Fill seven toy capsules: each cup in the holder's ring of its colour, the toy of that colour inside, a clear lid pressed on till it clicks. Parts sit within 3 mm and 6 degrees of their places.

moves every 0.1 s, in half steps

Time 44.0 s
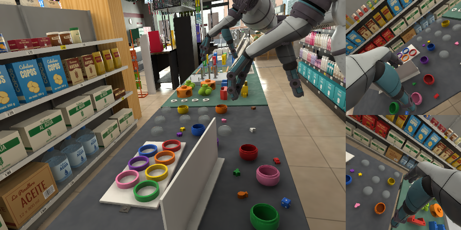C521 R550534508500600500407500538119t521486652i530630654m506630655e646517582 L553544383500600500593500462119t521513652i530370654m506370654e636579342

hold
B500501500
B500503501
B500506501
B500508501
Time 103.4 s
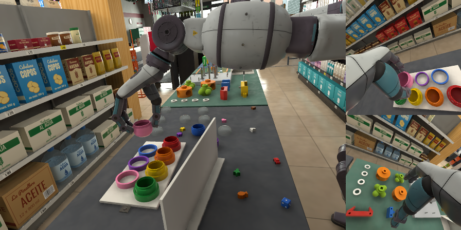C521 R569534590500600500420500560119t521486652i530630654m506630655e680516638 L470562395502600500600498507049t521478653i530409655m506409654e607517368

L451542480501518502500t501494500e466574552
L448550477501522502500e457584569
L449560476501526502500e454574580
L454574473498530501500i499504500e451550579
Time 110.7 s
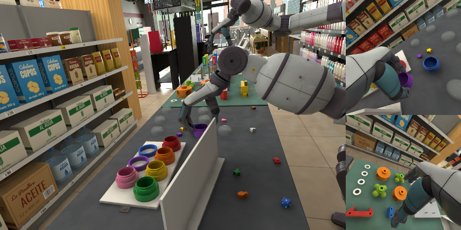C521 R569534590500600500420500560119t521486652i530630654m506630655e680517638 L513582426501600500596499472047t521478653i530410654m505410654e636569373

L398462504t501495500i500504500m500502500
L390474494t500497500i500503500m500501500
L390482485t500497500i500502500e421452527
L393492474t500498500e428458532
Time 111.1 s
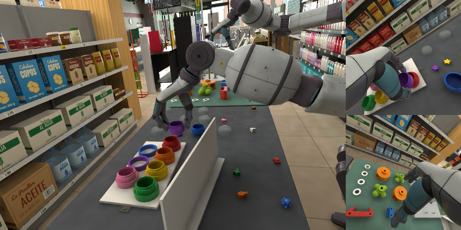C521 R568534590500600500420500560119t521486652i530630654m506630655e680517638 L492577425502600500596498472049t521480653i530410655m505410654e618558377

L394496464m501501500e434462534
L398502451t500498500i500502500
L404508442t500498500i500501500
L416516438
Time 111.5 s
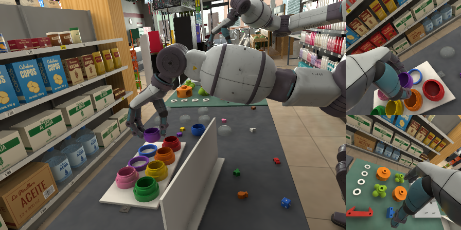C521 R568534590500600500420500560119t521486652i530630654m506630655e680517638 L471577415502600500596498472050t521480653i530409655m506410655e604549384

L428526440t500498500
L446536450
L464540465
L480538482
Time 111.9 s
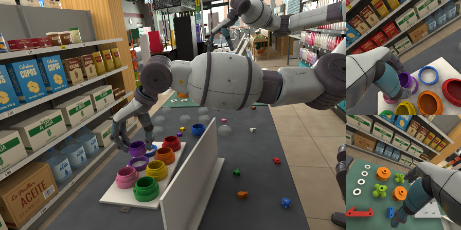C521 R568534590500600500420500560119t521486652i530630654m506630655e680517638 L461584405502600501596499472050t521481654i530409655m506410655e597546392

L492530493
L497516499
hold
Lt501497500
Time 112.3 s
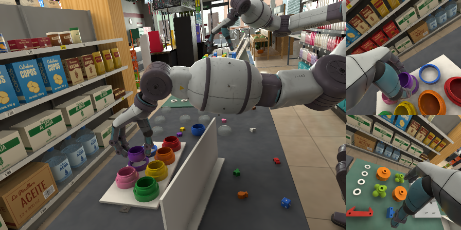C521 R568534590500600500420500560119t521486652i530630654m506630655e680517638 L461587405501600500596499472050t521481654i530409655m506410655e596547393

hold
hold
L500514500
L500526500498502501500t500498500
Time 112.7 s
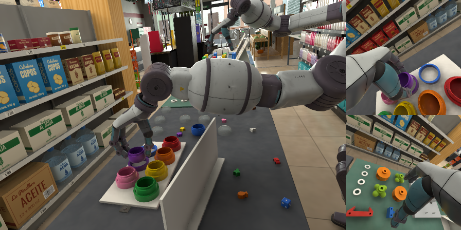C521 R568534590500600500420500560119t521486652i530630654m506630655e680517638 L461588405501600500596499472050t522480654i530409655m506410655e596547393

L500530500
L500524500
L500518500
L501512502
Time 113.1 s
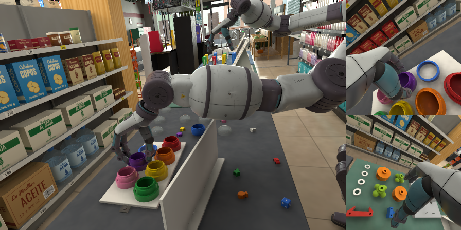C521 R568534590500600500420500560119t521486652i530630654m506630655e680517638 L461593405500600499596500471050t522481654i530409655m506410654e597549394

hold
Lt500498499m499500500
hold
Lt500497499
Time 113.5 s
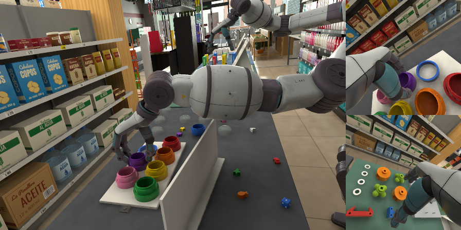C521 R569534590500600500420500560119t521486652i530630654m506630655e680517638 L461593405500600499596500471050t522481653i530409655m505410654e597549394

Lt500495499i500503499
Lt500497500i500501499
L499504498501500497500t500501500i500499500
Lm500499500
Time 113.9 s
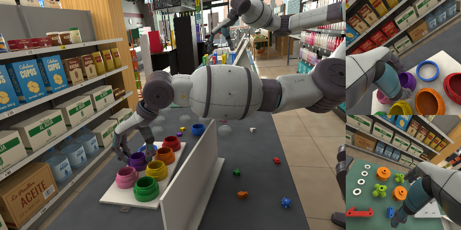C521 R569534590500600500420500560119t521486652i530630654m506630655e680517638 L461593405500600500596500471051t522481653i530409655m505410654e597549394

Lt500501500
L500502500t500501500i500499500m500498500
L500500500t500502500i500498500m500497500
L500492500t500506500i500494500m500493501
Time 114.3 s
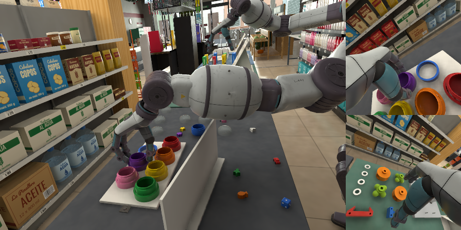C521 R568534590500600500420500560119t521486652i530630654m506630655e680517638 L461593405501600500596499471054t522483653i530407655m505409653e597549394

L499482498t500508500i500489500m500486501
L504468502500498500500t500509500i500488500m500485501
L509458508500494500500t500510500i500488500m500487500
L524454521500488500500t500506500
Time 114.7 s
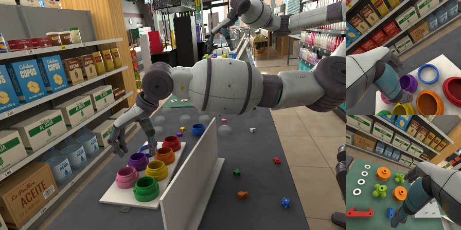C521 R568534590500600500420500560119t521486652i530630654m506630655e680517638 L462586406501600499597499474081t521494653i530393655m505392654e597548392

L542454536502478499500t500502500m500497500
L558460552502470499500t500499500
L567468560502466499500
L572478565499464498500
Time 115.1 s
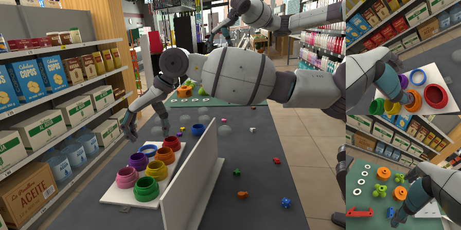C521 R568534590500600500420500560119t521486652i530630654m506630655e680517638 L474579416500600500600500495083t521494653i530391655m505390654e605551384

L571486567501464497500
L571490567501464497500
L570494566501464497500
L570496566501462497500
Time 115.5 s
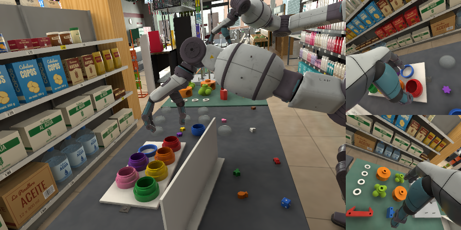C521 R568534590500600500420500560119t521486652i530630654m506630655e680517638 L488576429500600501598500521083t521494653i530391655m505390654e611557383

L571500567501462497500
L573502566499464498500
L571506567498464497500
L569512564500464496500
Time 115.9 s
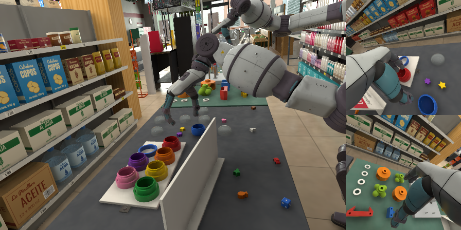C521 R568534590500600500420500560119t521486652i530630654m506630655e680517638 L503577443500600501589500545083t521494653i530391655m505390654e612563387

L564520562501466497500
L555530551499472498500
L542536540498478497500
L527538526500486496500
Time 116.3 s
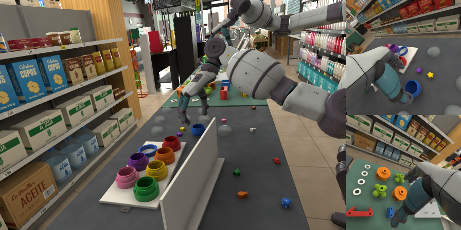C521 R568534590500600500420500560119t521486652i530630654m506630655e680517638 L514583452500600501579500561083t521494653i530391655m505390654e613571394

L513532515
L505520504499498498500
L500510500
hold
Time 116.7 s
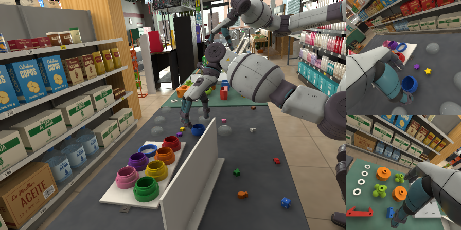C521 R568534590500600500420500560119t521486652i530630654m506630655e680517638 L515586453501600500578499563083t521494653i530391655m505390654e614573396

hold
hold
L501526502t500495500i500502500m500504500
L500548504t500492500i500506500m500507500
L502552503t500489500i500509500m500510500
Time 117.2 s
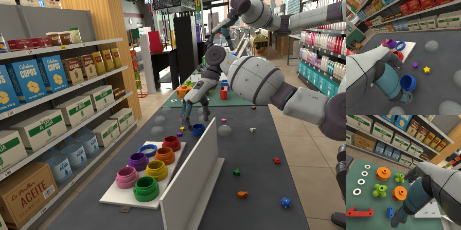C521 R568534590500600500420500560119t521486652i530630654m506630655e680517638 L515591453501600500578499562076t522490653i530393655m505394655e616575397

L500532500498500501500t500489500i500511500m500511500
L500514500t500489500i500511500m500511500
Lt500497500i500505500m500505500
L500500500t500498500i500505500m500504500
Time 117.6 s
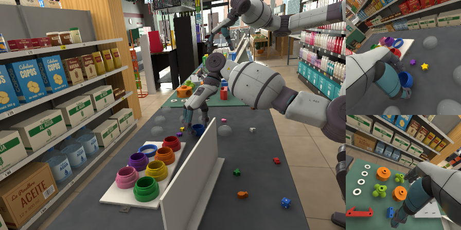C521 R568534590500600500420500560119t521486652i530630654m506630655e680517638 L515595454501600500578500562052t522478653i530405655m505406655e617577397

Lt500498500
L500494500
L499484498500502500500t500492499i500506499m500503499
L493466495500504500500t501484497i500511497m501506498
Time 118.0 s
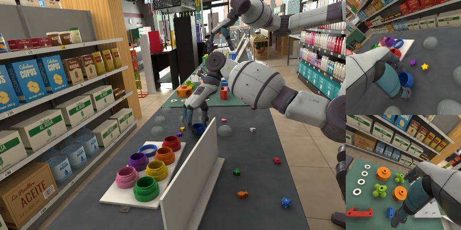C521 R568534590500600500420500560119t521486652i530630654m506630655e680517638 L515594453501600500578500562050t522478653i530408655m505407655e617576397

L482452489500510500500t501483497i500512497
L465446479500520500500t501485498i500510498m500506499
L446450467500530500500t501488498i499508499e483452466
L434460457500538500500t501490499i499507500m500504500
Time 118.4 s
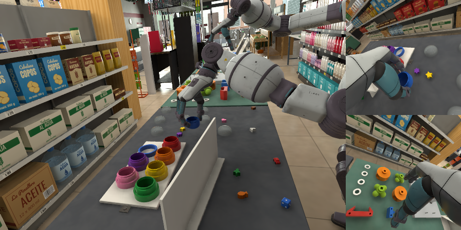C521 R568534590500600500420500560119t521486652i530630654m506630655e680517638 L508584450501600499586500551047t522476653i530409654m505409654e613569393

L430470455501540502500t501492499i500506500m500503500
L430480455501542502500t500494500i500505500m500502500
L427484454501542502500t500496499i500503499
L427488454501540502500t500497499m500502499
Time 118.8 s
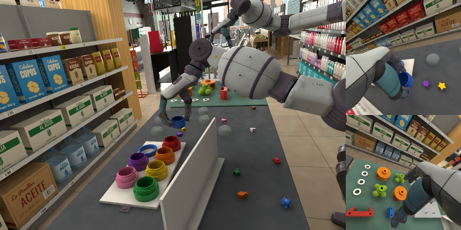C521 R568534590500600500420500560119t521486652i530630654m506630655e680517638 L494579441501600498597499525048t522477653i530409655m505409655e610560387

L428492456501540502500t500498500i500502500m501501500
L428496456502540503500i500501500
L428500456502542503500t500495500i500502500
L430508455501540502500
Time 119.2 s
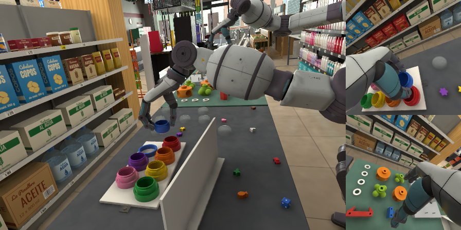C521 R568534590500600500420500560119t521486652i530630654m506630655e680517638 L479578432501600499600499497049t521478653i530409655m506408655e606553386

L435516459501538502500t501496499
L444530468501530502500t501497500i500502500
L457538474502524503500t501498500i500501500
L475538485501514502500t500498500
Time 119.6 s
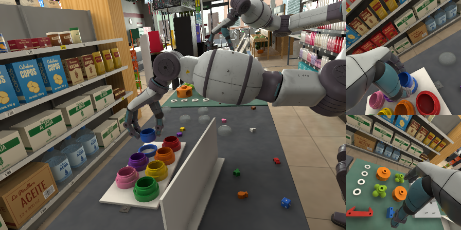C521 R568534590500600500420500560119t521486652i530630654m506630655e680517638 L468583425501600499597499474050t522478653i530409655m506408655e600550390

L489530493501506502500
L497518499t500498500
hold
Lt500499500
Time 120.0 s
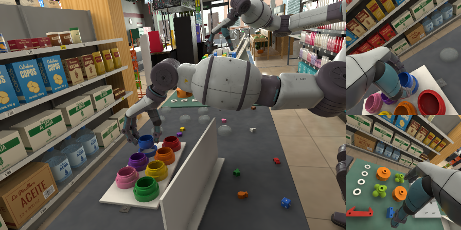C521 R568534590500600500420500560119t521486652i530630654m506630655e680517638 L467587424500600500596500472050t522479653i530409655m506408655e600551392

hold
hold
L499512498
L499524498
L501528497t500498500
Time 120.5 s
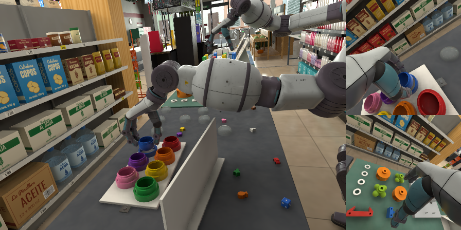C521 R568534590500600500420500560119t521486652i530630654m506630655e680517638 L467589424500600500596500472050t522479654i530409655m506409655e600552392

L500522500
L500516500
L500512500
hold
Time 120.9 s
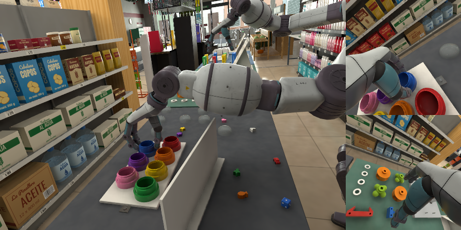C521 R568534590500600500420500560119t521486652i530630654m506630655e680517638 L466593424500600500596500472050t522479654i530409655m506409655e601553392

hold
hold
L500504500501500497500t500499500m499500500
Lt500499500i500499500m500500501
Lt500501500m500499500
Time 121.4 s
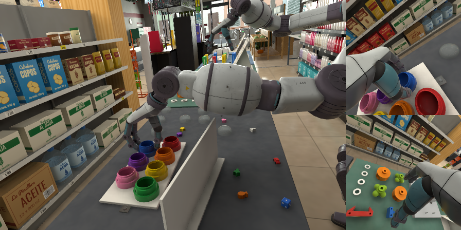C521 R569534590500600500420500560119t521486652i530630654m506630655e680517638 L466593424500600500596500472050t522479654i530408655m506409655e600553392

Lt500501500
L500502500t500502500i500499500m500498500
L500498500t500502500i500498500m500498500
L500488500t500505500i500494500m500493500
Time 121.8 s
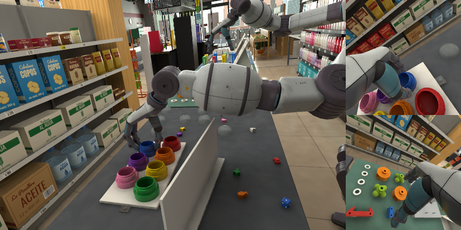C521 R568534590500600500420500560119t521486652i530630654m506630655e680517638 L467593424501600500596499472053t522481654i530407655m506408654e601553392

L500476500t500506500i500491500m500490500
L504464502t500504500i500493500m500493500
L509456508t500501500
L521450520
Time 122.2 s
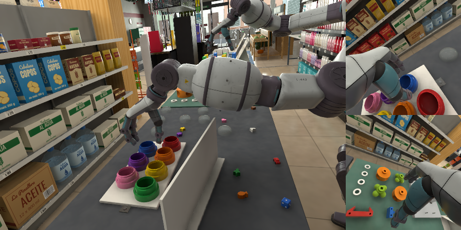C521 R568534590500600500420500560119t521486652i530630654m506630655e680517638 L467586425501600500596499472067t522486654i530399655m506399654e600551391

L530450529
L534458531
L531466526i499501500
L523478519
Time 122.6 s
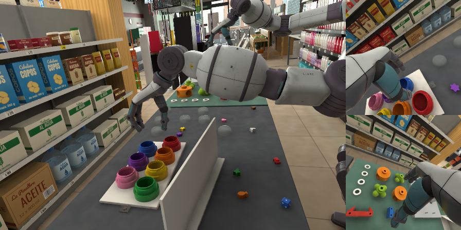C521 R568534590500600500420500560119t521486652i530630654m506630655e680517638 L474577430500600500596500472066t522485654i530399655m506399654e603550387

L514486513
L506494506
hold
hold
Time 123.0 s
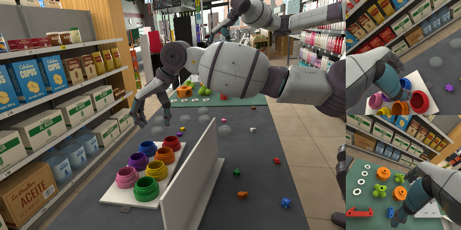C521 R568534590500600500420500560119t521486652i530630654m506630655e680517638 L475576432501600500596499472066t522485654i529399655m506399654e603550386

hold
Lt500503500i500495500m500506498
Lt500511501i497486501m500522487
Lt500520500i494481500m501538466
Lt500520499i493477497m502538450
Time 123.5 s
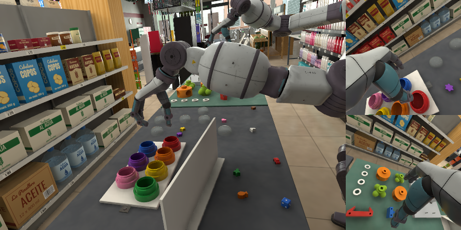C521 R568534590500600500420500560119t521486652i530630654m506630655e680517638 L475576432501600500596499472071t522496654i527386656m506422640e603550387

Lt500518498m502524459
hold
Lm501503491
Lm500500493
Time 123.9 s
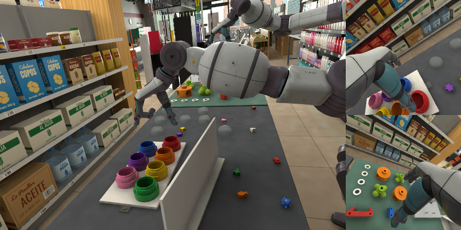C521 R568534590500600500420500560119t521486652i530630654m506630655e680517638 L475576432501600500596499472084t521514652i522371653m508446599e603550387

hold
hold
Lm500500499
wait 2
L506504506t500497501i499510502
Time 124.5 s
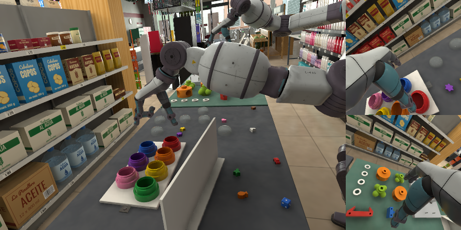C521 R568534590500600500420500560119t521486652i530630654m506630655e680517638 L475576432501600500596499472085t521514652i522371653m508446593e603550387

L515508514t500493501i499514502
L528516525t500490501i500515501
L539522535t500489500i500512500
L550532547t500490500i500511500
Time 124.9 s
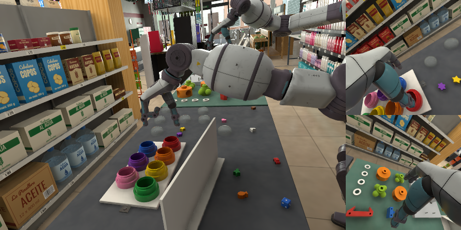C521 R568534590500600500420500560119t521486652i530630654m506630655e680517638 L481579437501600500596499472066t522503653i521388654m508446593e606552385

L559536554t500490500i500511495
L560542555t500490500i501511490
L554544550t500490499i502510485
L540544537t500490493i503509485
